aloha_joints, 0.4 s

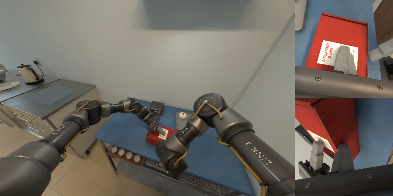R joints 90 -10 -133 119 -75 -67 144, 478 -20 74, 73 25 -64, -68 18 -71, 0. L joints 75 17 -94 72 -43 28 45, 553 -24 93, -19 -75 -64, -97 25 -1, 0. Torso joints 777. Base. Camera 136 14 670, 80 14 -58, 17 -99 0
[1.310, 0.305, -1.648, 1.256, -0.756, 0.486, 0.777, 0.00, 1.579, -0.171, -2.329, 2.076, -1.310, -1.162, 2.518, 0.00, 0.777, 0.000, 0.000, 0.000]

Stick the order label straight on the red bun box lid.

[1.295, 0.365, -1.656, 1.395, -0.727, 0.412, 0.827, 0.00, 1.582, -0.167, -2.328, 2.077, -1.301, -1.161, 2.507, 0.00, 0.777, 0.000, 0.000, 0.000]
